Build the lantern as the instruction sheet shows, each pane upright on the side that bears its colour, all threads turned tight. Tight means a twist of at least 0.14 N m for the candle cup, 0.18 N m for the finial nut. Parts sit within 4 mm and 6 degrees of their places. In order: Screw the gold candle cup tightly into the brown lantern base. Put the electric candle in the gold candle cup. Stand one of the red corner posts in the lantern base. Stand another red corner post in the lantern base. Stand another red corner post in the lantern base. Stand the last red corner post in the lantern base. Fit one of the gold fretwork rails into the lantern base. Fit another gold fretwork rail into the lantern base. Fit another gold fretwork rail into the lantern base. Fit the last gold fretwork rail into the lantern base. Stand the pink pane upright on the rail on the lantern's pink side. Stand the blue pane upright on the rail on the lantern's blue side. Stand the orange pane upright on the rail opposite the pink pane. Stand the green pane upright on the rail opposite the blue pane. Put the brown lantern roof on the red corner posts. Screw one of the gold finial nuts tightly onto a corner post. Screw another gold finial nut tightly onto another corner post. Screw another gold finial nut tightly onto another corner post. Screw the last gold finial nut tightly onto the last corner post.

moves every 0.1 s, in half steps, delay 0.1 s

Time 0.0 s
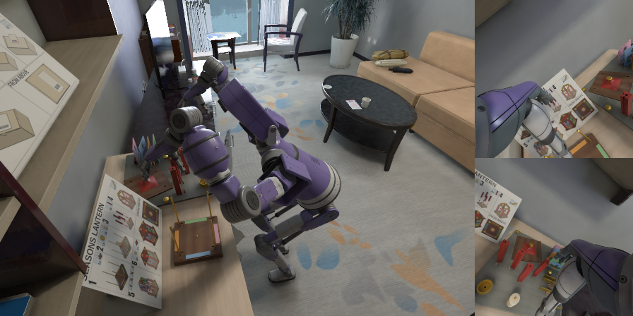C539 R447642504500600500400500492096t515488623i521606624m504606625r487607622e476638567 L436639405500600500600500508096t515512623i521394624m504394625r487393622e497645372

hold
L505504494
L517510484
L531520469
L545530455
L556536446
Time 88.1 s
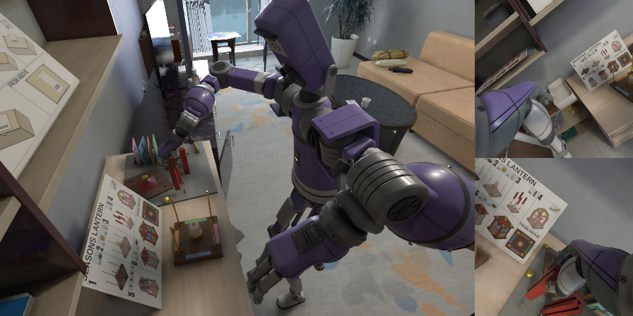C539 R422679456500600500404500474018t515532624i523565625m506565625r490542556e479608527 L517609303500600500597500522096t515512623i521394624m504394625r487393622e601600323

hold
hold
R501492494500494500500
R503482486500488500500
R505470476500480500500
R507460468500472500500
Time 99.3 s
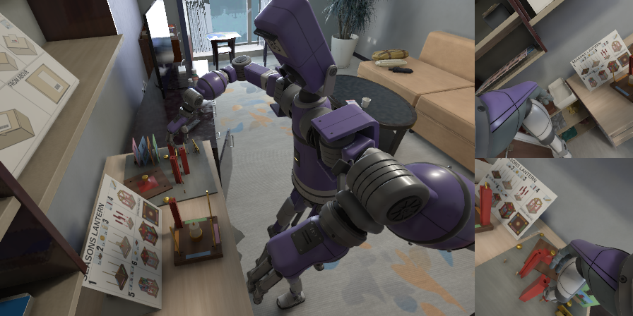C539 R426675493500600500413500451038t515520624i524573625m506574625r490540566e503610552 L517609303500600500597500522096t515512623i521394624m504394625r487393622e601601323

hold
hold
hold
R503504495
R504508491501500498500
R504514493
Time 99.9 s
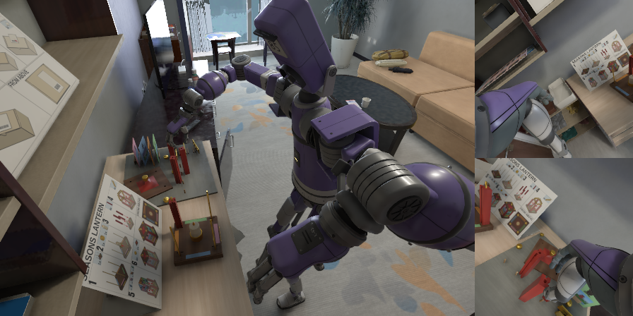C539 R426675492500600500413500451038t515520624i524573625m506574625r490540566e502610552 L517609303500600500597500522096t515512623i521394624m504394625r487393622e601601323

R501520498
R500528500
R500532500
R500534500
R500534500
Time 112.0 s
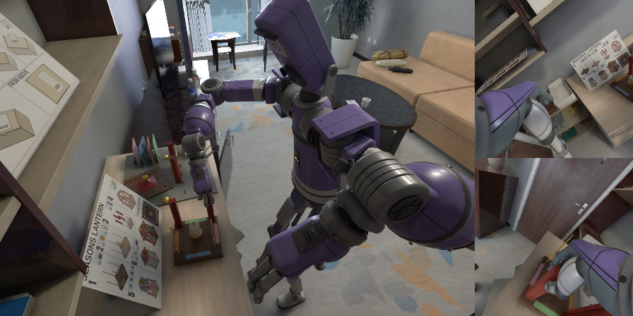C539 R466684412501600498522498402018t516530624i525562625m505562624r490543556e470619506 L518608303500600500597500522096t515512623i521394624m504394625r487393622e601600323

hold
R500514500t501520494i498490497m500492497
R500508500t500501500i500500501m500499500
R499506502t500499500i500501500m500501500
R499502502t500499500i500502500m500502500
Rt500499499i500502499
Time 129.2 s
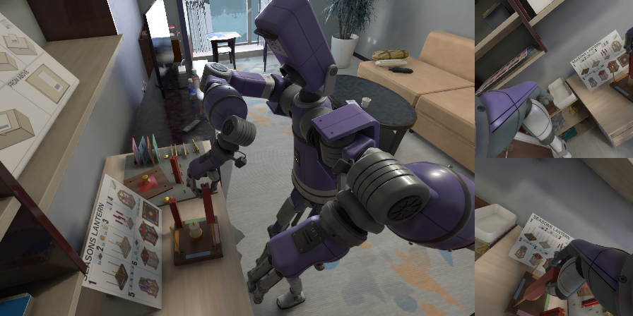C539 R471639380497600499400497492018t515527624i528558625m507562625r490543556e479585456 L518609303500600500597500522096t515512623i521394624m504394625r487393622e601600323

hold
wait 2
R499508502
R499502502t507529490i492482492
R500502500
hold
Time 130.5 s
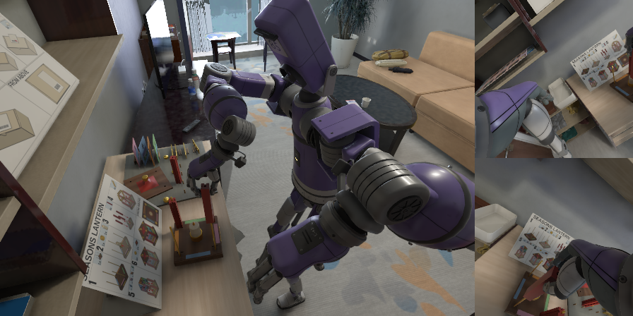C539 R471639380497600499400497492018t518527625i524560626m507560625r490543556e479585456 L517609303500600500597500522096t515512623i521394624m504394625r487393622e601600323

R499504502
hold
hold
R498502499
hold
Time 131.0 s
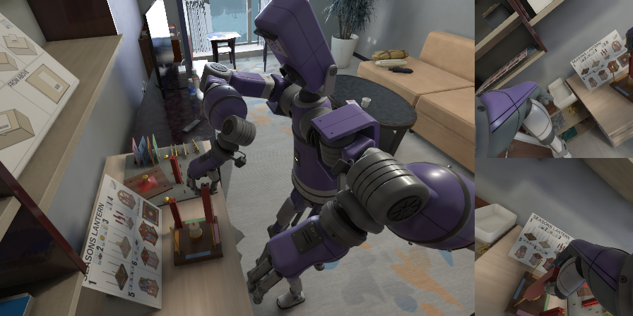C539 R471639380497600499400497492018t517527625i522560626m507560625r490543556e479585456 L517609303500600500597500522096t515512623i521394624m504394625r487393622e601600323

R499504497t502528490i498482493
R501504498
R503504499
hold
R502502501t501528490
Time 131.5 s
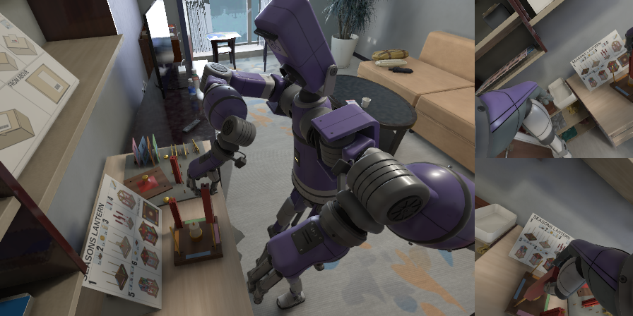C539 R471639380497600499400497492018t517527625i523560626m507561625r490543556e479585456 L517609303500600500597500522096t515512623i521394624m504394625r487393622e601600323

R501502503
hold
R498504504
hold
R497502501
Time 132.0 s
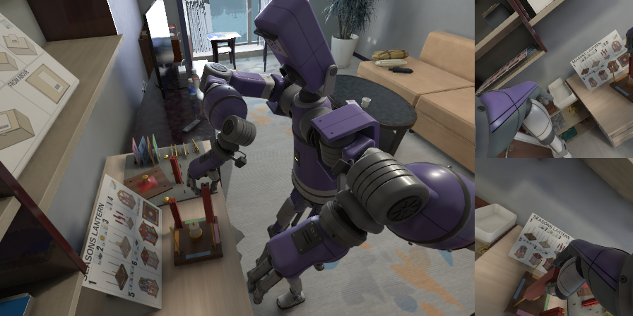C539 R471639381497600499400497492018t515527624i523560626m507561625r490543556e479585456 L517609303500600500597500522096t515512623i521394624m504394625r487393622e601600323

hold
R499504497
R499504497
R502502496
hold
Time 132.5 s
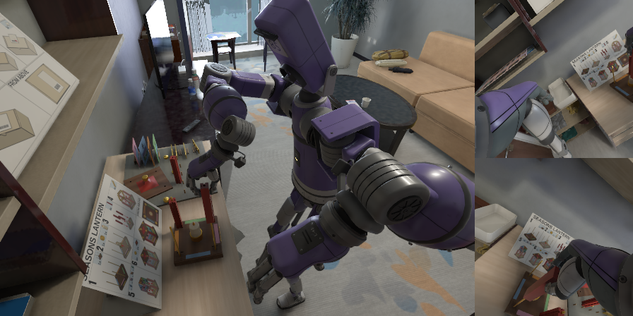C539 R471639380497600499400497492018t515527624i523560626m507561625r490543556e479585456 L517609303500600500597500522096t515512623i521394624m504394625r487393622e601600323

R503504499
R502504501
R503502504
hold
R500504504
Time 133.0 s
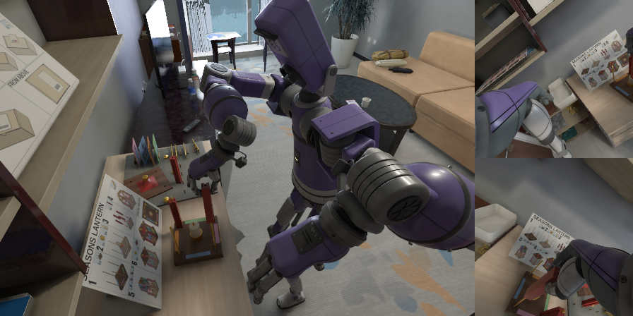C539 R471639380497600499400497492018t515527624i523560626m507561625r490543556e479585456 L517609303500600500597500522096t515512623i521394624m504394625r487393622e601600323

R498504504
R496502503
R496504500
R499508497
R502512496e503500495
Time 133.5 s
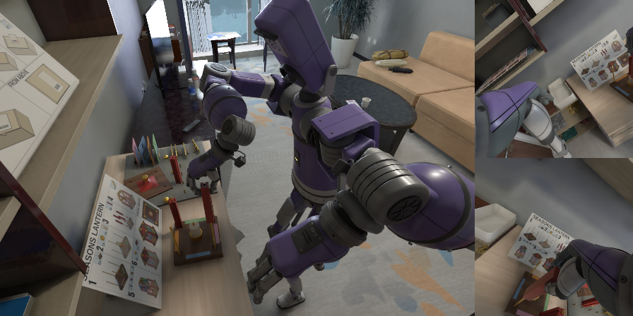C539 R470639381497600499400497492018t515527624i523560626m507561625r490543556e479585456 L517609303500600500597500522096t515512623i521394624m504394625r487393622e601600323

R503514499e503498495
hold
R500512500
hold
hold
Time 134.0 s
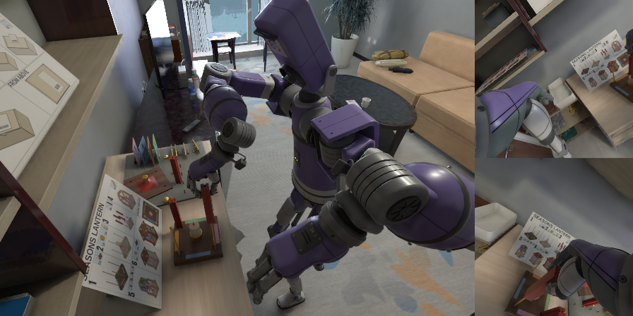C539 R471640380497600500400497492018t514528624i523560626m507562626r490543556e479585456 L517609303500600500597500522096t515512623i521394624m504394625r487393622e601601323

hold
R500518500t505534486i497479490m499487494e493522496
R500536500t505535486i497478490m499486494e487544496
R500558500t506535485
R498572499m498487494e488558492
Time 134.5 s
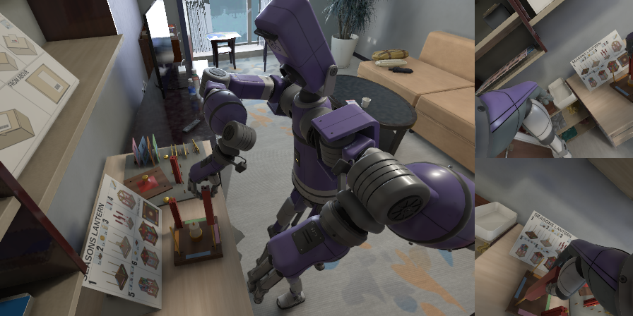C539 R471645380497600499400497492018t513528624i519560625m507561625r490543556e477591455 L518608303500600500597500522096t515512623i521394624m504394625r487393622e601600323

R498580499e488568492
R500582500e487576494
R500582500e491582496
R499582502e495588497
R499578502502502501500e501578498
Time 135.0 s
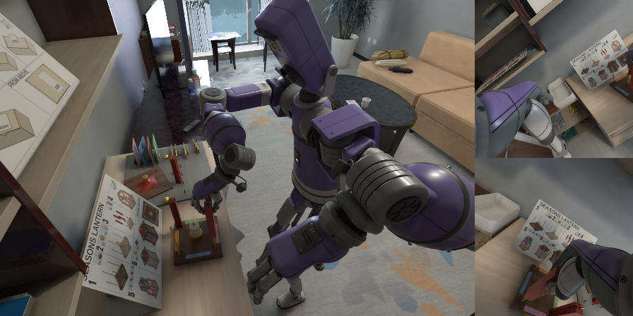C539 R471663380497600499400497492018t514528624i519561625m506561625r490543556e475609454 L517609303500600500597500522096t515512623i521394624m504394625r487393622e601600323

R499580502e503578499
R499578502t504535486i501477490m500487494e506576501
R499574502e509574504
R499562502e509562504
R499548502e507546504
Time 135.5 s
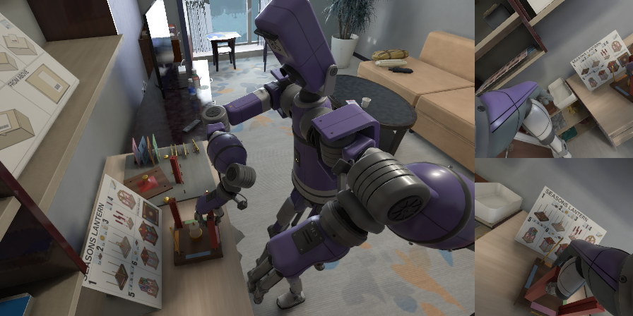C539 R471680380497600500400497493018t514528624i520560625m507561625r490543556e476627454 L517609303500600500597500522096t515512623i521394624m504394625r487393622e601601323

R499536502e507536504
R499530502e507530504
R498522504
hold
Rt505536484i500480492m498484492
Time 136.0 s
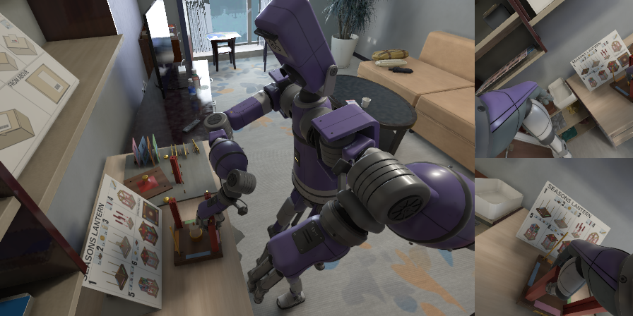C539 R471684380497600500400497493018t514528624i520560625m507561625r490543556e477632455 L518609303500600500597500522096t515512623i521394624m504394625r487393622e601601323

hold
hold
R499510502501496498500
R499506502501492498500
R499504502502490501500
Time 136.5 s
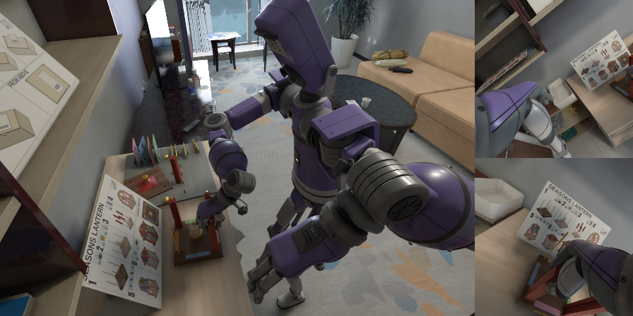C539 R471684380498600500401498490018t514528624i523560626m507561625r490543556e477632456 L517609303500600500597500522096t515512623i521394624m504394625r487393622e601601323

R499500502502492501500
hold
R499500502500498500500
hold
hold
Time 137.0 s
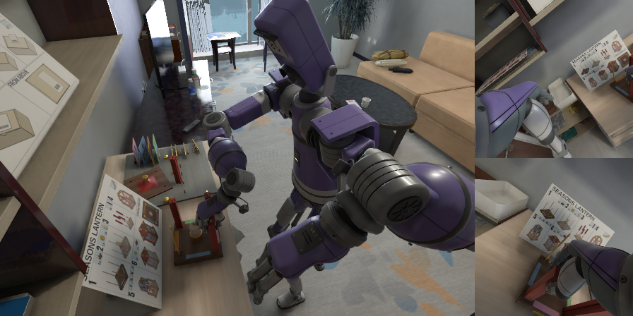C539 R471683380497600500401497486018t514528624i523560626m507561625r490543556e476631456 L517609303500600500597500522096t515512623i521394624m504394625r487393622e601601323

R499508502t505537484i496478491
R499516502t506538483i496478490
R499520502
R499524502t505538483i502478491e505522503
Re505522503
R498518504
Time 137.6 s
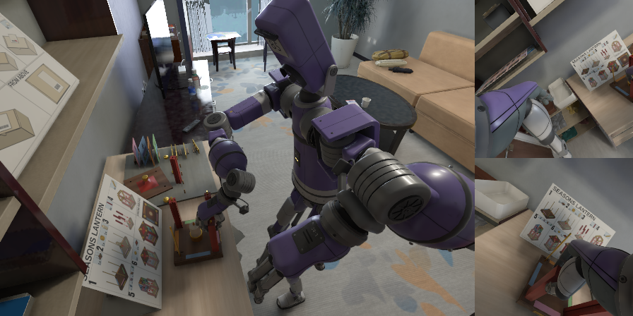C539 R471685380497600500401497486017t514528624i516560625m506561624r490543556e477633457 L518609303500600500597500522096t515512623i521394624m504394625r487393622e601601323

hold
hold
R499512502t502520494i503488496m500491497
R499508502t499500500i500499500m500499500
R499506502t500499500i499501500m500501500
R499502502t500499500i499502500m500502500
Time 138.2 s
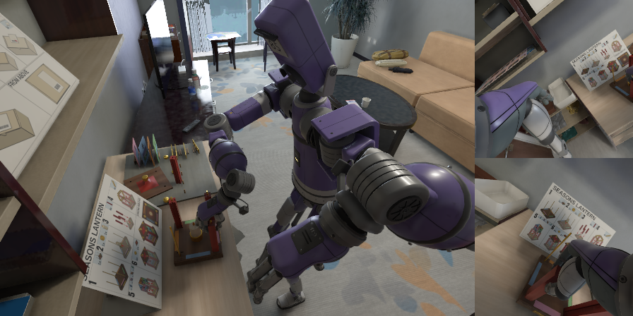C539 R471685380497600500401497486021t515526624i517561626m506562625r490543556e477634457 L517609303500600500597500522096t515512623i521394624m504394625r487393622e601601323

Rt500499500i499502500m500502500
R500496500t500499500i499503500m500503500
Rt500494500i501509500m500509501r500498505
Ri503510500m501509501r500497506
Rt500496500i505508500r500498508
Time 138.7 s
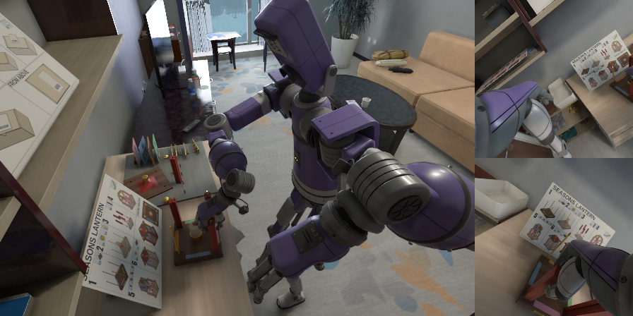C539 R471685380497600500401497486034t515521624i518569626m505570625r490541559e477634457 L517609303500600500597500522096t515512623i521394624m504394625r487393622e601601323

Rm501503500
R500498500i504501500r500500504
R500486500
R499466502t500501500
R495440511r500500501
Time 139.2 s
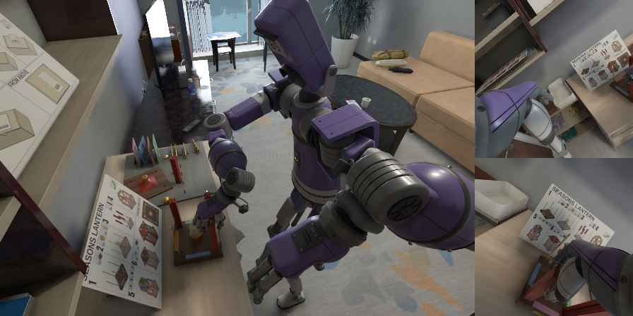C539 R471681380497600500401497486038t515520624i523573626m506573625r490540565e477632457 L517609303500600500597500522096t515512623i521394624m504394625r487393622e601601323

R489422521500502500500e480444517
R478420540e473428536
R467424562501504498500e471440557
R457446581501506498500e471452580
R452470588501506498500e475456590
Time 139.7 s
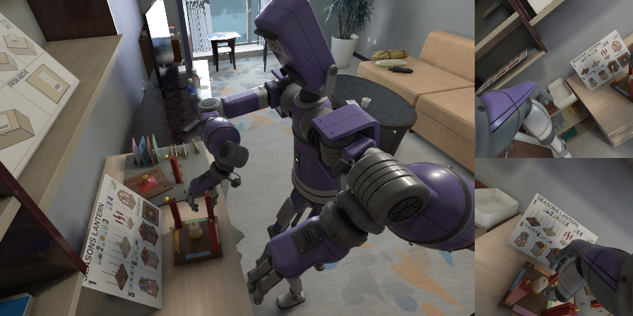C539 R464663393497600500401498489038t515520624i524573626m506573625r490540566e470618469 L517609303500600500597500522096t515512623i521394624m504394625r487393622e601600323

R449486593501506498500e483472597
R447496597501506498500e491490603
R447500597500506500500e498498602
R448502595500504500500e504498598
R448502595501506498500e510500597
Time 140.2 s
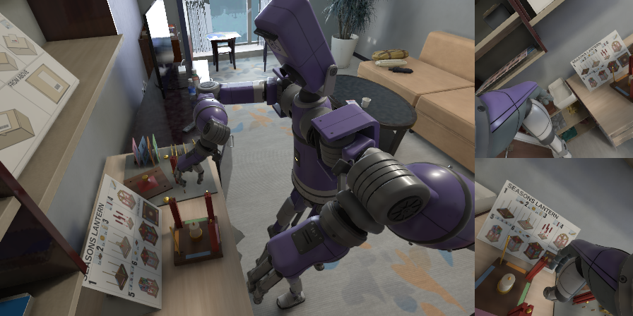C539 R450661418498600500400498494038t515520624i524573626m506573625r490540566e468614495 L517609303500600500597500522096t515512623i521394624m504394625r487393622e601601323

R447500597501506498500e518498594
R447500597500506500500e523502592
R448500595500506500500e528510586
R446504598501506498500e532510583
R447502597500506500500e536502576
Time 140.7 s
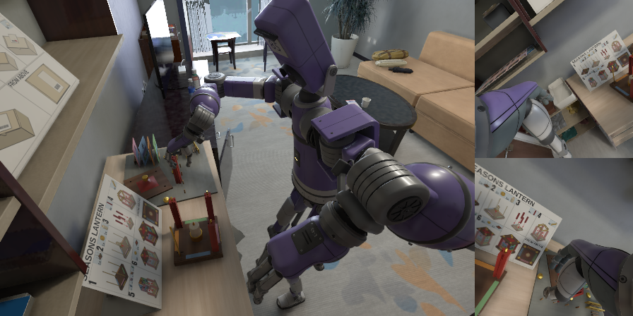C539 R436661443499600500400499499038t515520624i524573626m506573625r490540566e474615519 L517609303500600500597500522096t515512623i521394624m504394625r487393622e601600323

R449502597500506500500e537498570
R449504597500506500500e537498564
R449514593500506500500
R451524589500506500500
R458542575
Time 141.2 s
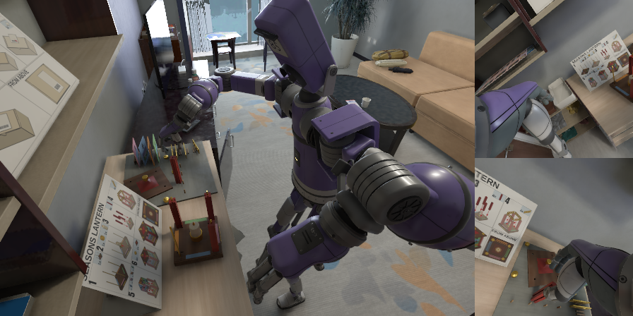C539 R422665470500600500400500505038t515520624i524573626m506573625r490540566e484616534 L517609303500600500597500522096t515512623i521394624m504394625r487393622e601600323

R468556560500504500500
R483554534
R494540513
R497520501
R500508500
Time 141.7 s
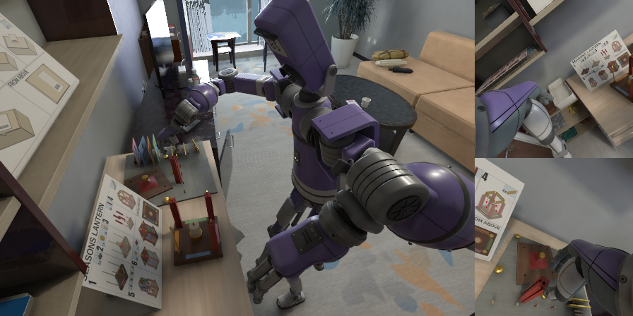C539 R418675477500600500400500506038t515520624i524573626m506573625r490540566e487620537 L517609303500600500597500522096t515512623i521394624m504394625r487393622e601600323

hold
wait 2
R502504496
R504510493501500498500
R504516493
R502522496
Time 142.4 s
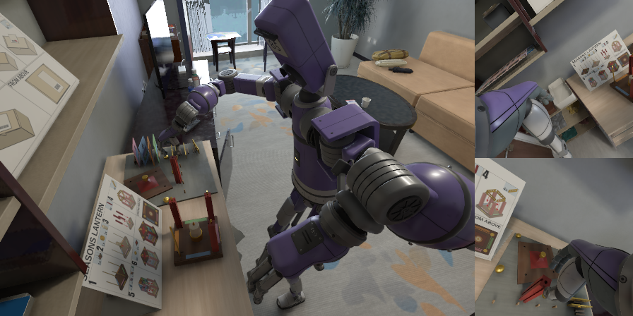C539 R419676476500600500400500506038t515520624i524573626m506573625r490540566e486621537 L517609303500600500597500522096t515512623i521394624m504394625r487393622e601600323

R501528498
R500532500e499506497
R500532500e499504497
R500532500
R500528500
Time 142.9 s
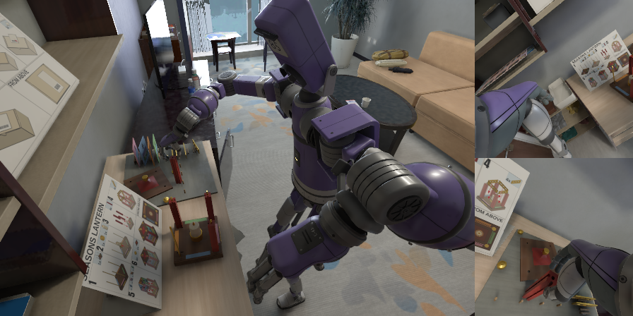C539 R419684475500600500400500506038t515520624i524573626m506573625r490540566e486623536 L517609303500600500597500522096t515512623i521394624m504394625r487393622e601600323

R499522502
R500512500
hold
hold
hold
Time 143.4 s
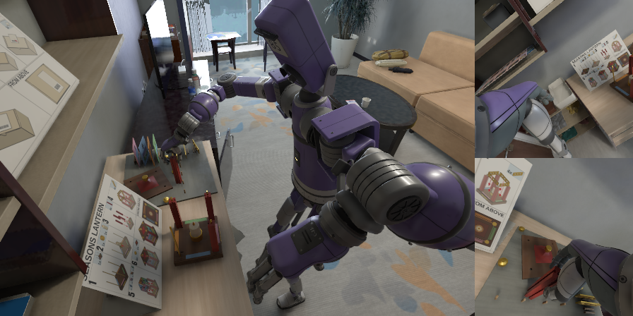C539 R419688475500600500400500506038t515520624i524573626m506573625r490540566e486624535 L517609303500600500597500522096t515512623i521394624m504394625r487393622e601600323

Rt500505500i500494500m500495500
hold
Rt500505500i500494500m500495500
Rt500504500i500494500m500495500
Rt500504500i500494500m500495500
Rt500504500i500494500m500495500
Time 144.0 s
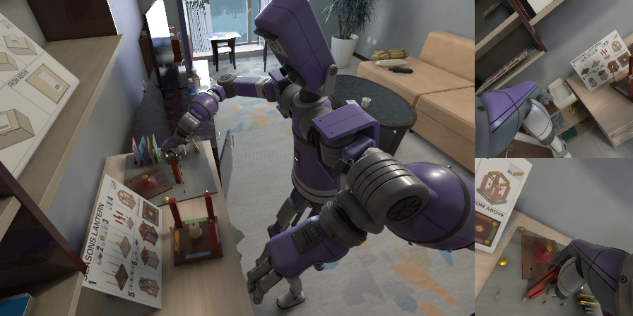C539 R419688475500600500400500506023t515527624i524564626m506565625r490540566e486624536 L517609303500600500597500522096t515512623i521394624m504394625r487393622e601600323

Rt500499500i500498500m500495500
Rt500501500i500498500m500499500
Rt501512497i499494498m500496498r500500499
Rt502523493i498489496m499493496r500500497
Rt503529489i498486494m499488494
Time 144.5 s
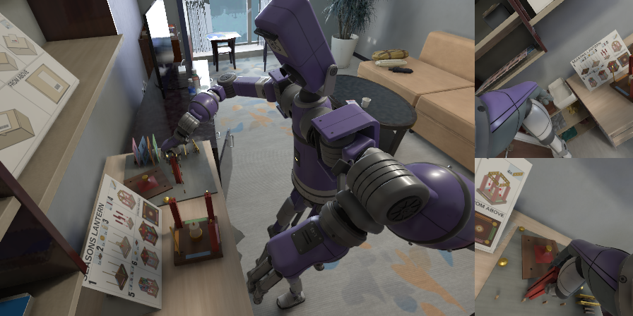C539 R419688476500600500400500506019t514528624i524562626m506563625r490540565e486624536 L517609303500600500597500522096t515512623i521394624m504394625r487393622e601600323

Rt503527490i498486495r500500497
Ri498485495r500500497
hold
Rm499488495r500500497
hold
Rr500501497
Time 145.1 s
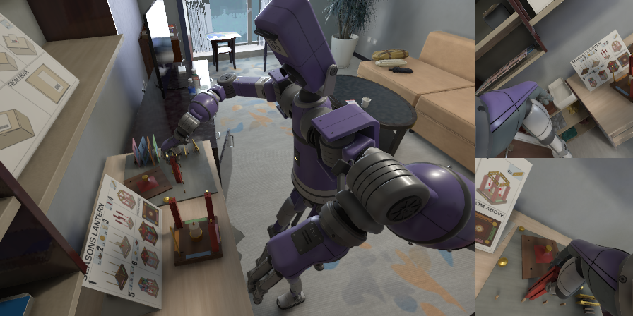C539 R419688476500600500400500506018t514529624i524561626m506562625r490541560e486624536 L517609303500600500597500522096t515512623i521394624m504394625r487393622e601600323

hold
hold
Rt504526491r500501498
R500494500
R500486500
R500474500
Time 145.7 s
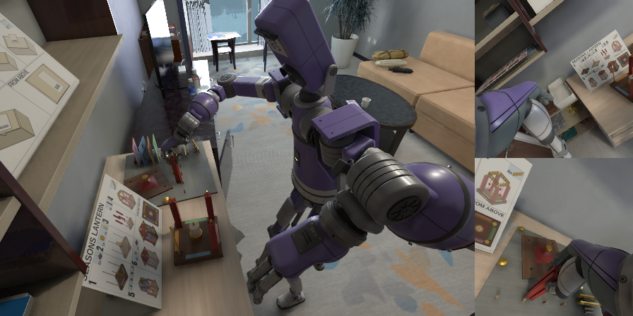C539 R419687476500600500400500506018t514529624i524561626m506562625r490542556e486624536 L517609303500600500597500522096t515512623i521394624m504394625r487393622e601600323

R500464500
R500464500
R500474500
R500482500
hold
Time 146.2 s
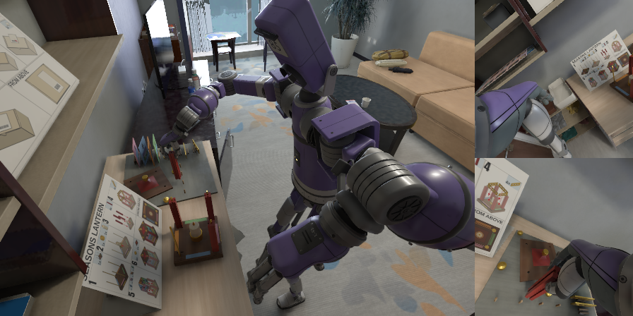C539 R419679476500600500400500506018t514529624i524561626m506562625r490542556e486621537 L517609303500600500597500522096t515512623i521394624m504394625r487393622e601600323

hold
hold
R501484498500498500500
R500466496
R502440487500494500500
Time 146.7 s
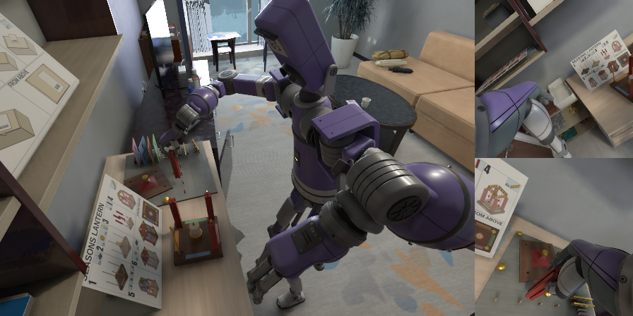C539 R419676475500600500400500505018t514529624i524561626m506562625r490542556e486620537 L517609303500600500597500522096t515512623i521394624m504394625r487393622e601600323

R505424473500486500500e493468496
R508416453500476500500e487464489
R514424437500468500500e483470480
R514436428500464500500i497484494m500488495r500501499e479478474
R514452427500464500500e479482471
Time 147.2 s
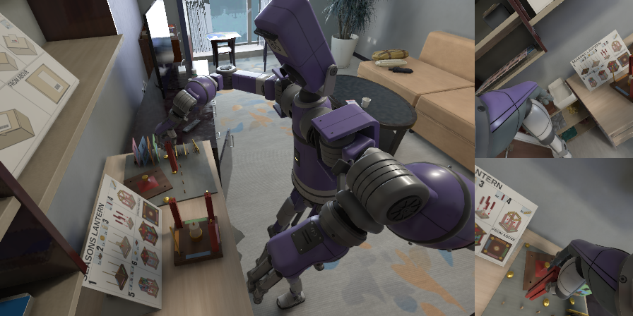C539 R421657464500600500401500486018t514529624i524561626m506562625r490542556e483613533 L517609303500600500597500522096t515512623i521394624m504394625r487393622e601600323

R514462427498464499500
R514466427498464499500
R514470427500462500500
R514472428500464500500
R514472427498464499500
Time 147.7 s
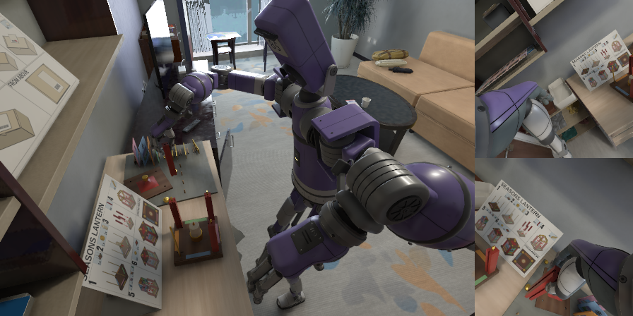C539 R425648445500600500411500454018t514529624i524561626m506562625r490543555e477610524 L517609303500600500597500522096t515512623i521394624m504394625r487393622e601600323

R514472427498464499500e479486458
R514472427499464502500e480484454
R514472427499464502500
R515468425498462499500
R514474427498464499500
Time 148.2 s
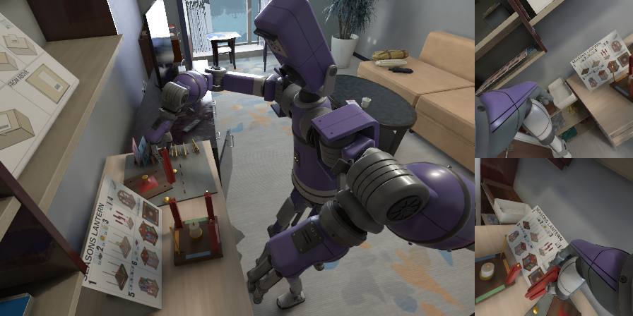C539 R429640425500600500431500427018t514529624i524561626m506562625r490543555e471607511 L517608303500600500597500522096t515512623i521394624m504394625r487393622e601600323

R514472428500464500500
R514470428500464500500
R515470425499462502500
R515472425497464501500
R514472427498464499500e497484427
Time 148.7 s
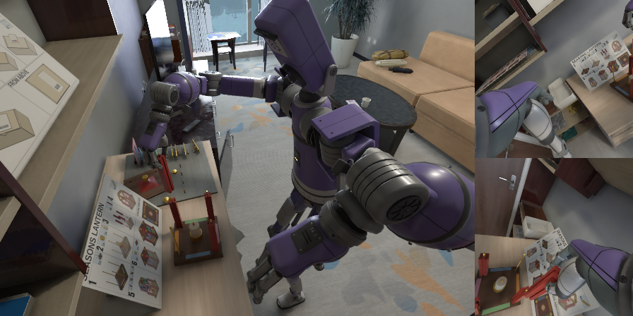C539 R433633406500600500460500408018t514529624i524561626m506562625r490543555e468605493 L517609303500600500597500522096t515512623i521394624m504394625r487393622e601600323

R514472428500464500500
R514476427499464502500
R514480427500464500500t505527490
R514490428500464500500
R514502428499464502500
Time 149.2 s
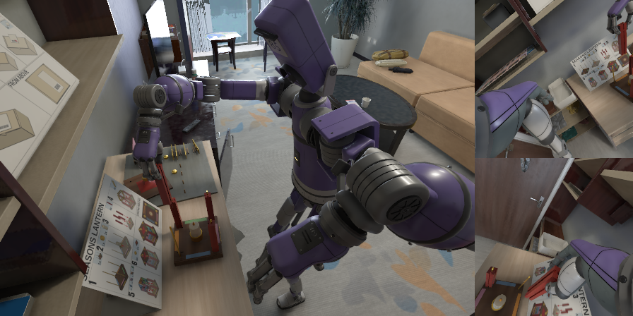C539 R437627387501600500492500400018t515529624i524561626m506562625r490543555e470601469 L517609303500600500597500522096t515512623i521394624m504394625r487393622e601600323

R512530437499468502500e526496417
R510550449500476500500e523500436
R503550472500486500500e513506466
R500538491e501508494
R498520499
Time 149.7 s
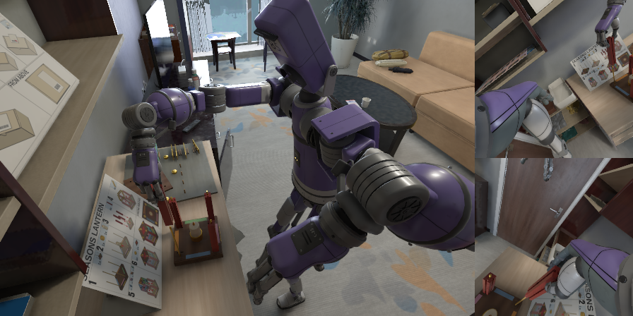C539 R439636374501600500514500401018t515529624i524561626m506562625r490543555e475602456 L517609302500600500597500522096t515512623i521394624m504394625r487393622e601601323

hold
hold
hold
hold
hold
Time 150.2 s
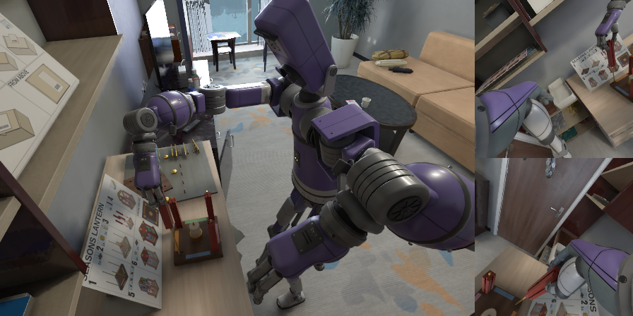C539 R439637374501600500514499401018t515529624i524561626m506562625r490543555e475602456 L517609303500600500597500522096t515512623i521394624m504394625r487393622e601601323

R500502500
R501504498500498500500
R501504498
R501504498
R500506500
R500508500
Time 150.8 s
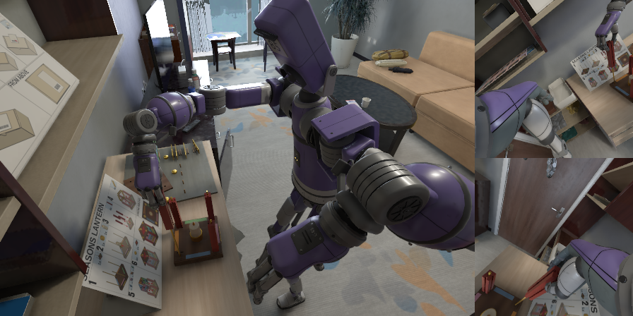C539 R439639374501600500515499401018t515529624i524561626m506562625r490543555e475603455 L517609303500600500597500522096t515512623i521394624m504394625r487393622e601601323

R500510500
R500510500
R500510500
hold
hold
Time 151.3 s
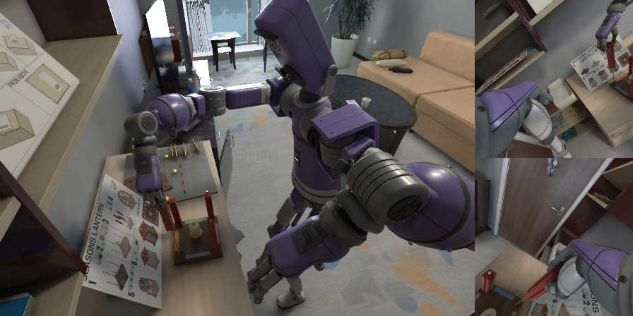C539 R439640374501600499514499401018t515529624i524561626m506562625r490543555e475604456 L517609303500600500597500522096t515512623i521394624m504394625r487393622e601600323

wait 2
R500522500t504533486i496480492m499486494
R500540500t505535485i496479491m499485493
R499560502
R497574501
R497582501
